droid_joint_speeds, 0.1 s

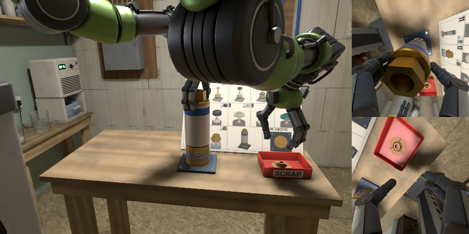R joints 35 0 92 39 -82 102, 448 -398 931, 0 0 -100, -76 -65 0, 59, tips 0 -39 145, 12 38 146, -12 38 146. L joints -42 32 59 -10 -65 -159, 532 -174 999, -19 8 -98, 90 -38 -21, 78, tips 0 48 145, 12 -47 147, -12 -47 147. Torso joints 816. Base. Camera -172 -237 1177, 94 18 -29, 17 -98 -4

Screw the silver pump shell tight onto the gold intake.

[0.00, 0.00, 0.00, 0.00, 0.00, 0.00, 0.53, 0.000, 0.000, 0.000, 0.000, 0.000, 0.000, 0.000, 0.000, 0.000, -0.05, 0.13, -0.21, -0.75, -0.67, 2.21, 0.31, 0.000, 0.014, 0.000, 0.000, 0.000, 0.000, 0.000, 0.000, 0.000, 0.000, 0.000, 0.000, 0.00]
